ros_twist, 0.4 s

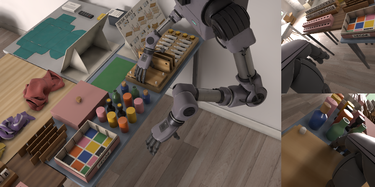R 169 -347 48, -1 0 -100, 81 59 0, 96, tips 16 -17 120, 27 115 119, 5 113 121, -17 113 118, -40 103 103. L 333 301 322, -6 7 -100, -99 13 7, 96, tips 15 12 123, 26 -105 124, 5 -106 125, -16 -106 122, -40 -102 103. Base. Camera 564 931 1377, -17 -65 -75, -93 35 -9

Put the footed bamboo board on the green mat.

right_twist: {linear: {x: 0.000, y: -0.002, z: 0.027}, angular: {x: 0.00, y: 0.00, z: 0.00}}
right_gripper: {position: 0.096}
right_thumb: {thumb_x: 0.000, thumb_y: 0.000, thumb_z: 0.000}
right_index: {index_x: 0.000, index_y: 0.000, index_z: 0.000}
right_middle: {middle_x: 0.000, middle_y: 0.000, middle_z: 0.000}
right_ring: {ring_x: 0.000, ring_y: 0.000, ring_z: 0.000}
right_little: {little_x: 0.000, little_y: 0.000, little_z: 0.000}
left_twist: {linear: {x: 0.000, y: 0.000, z: 0.000}, angular: {x: 0.00, y: 0.00, z: 0.00}}
left_gripper: {position: 0.096}
left_thumb: {thumb_x: 0.000, thumb_y: 0.000, thumb_z: 0.000}
left_index: {index_x: 0.000, index_y: 0.000, index_z: 0.000}
left_middle: {middle_x: 0.000, middle_y: 0.000, middle_z: 0.000}
left_ring: {ring_x: 0.000, ring_y: 0.000, ring_z: 0.000}
left_little: {little_x: 0.000, little_y: 0.000, little_z: 0.000}
cmd_vel: {linear: {x: 0.000, y: 0.000}, angular: {z: 0.000}}
